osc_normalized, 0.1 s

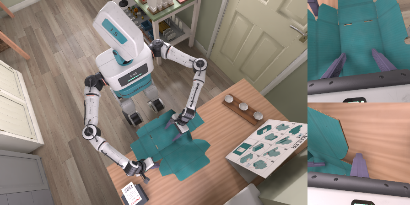R 649 -170 804, 17 45 -88, 1 -89 -45, 0. L 519 20 799, -2 -48 -88, -100 3 0, 90. Base. Camera 742 -133 1954, -39 14 -91, 53 84 -9

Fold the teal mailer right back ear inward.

[-0.040, 0.011, 0.001, 0.000, 0.000, 0.000, 1.00, 0.000, 0.000, 0.000, 0.000, 0.000, 0.000, -0.40, 0.000, 0.000, 0.000]
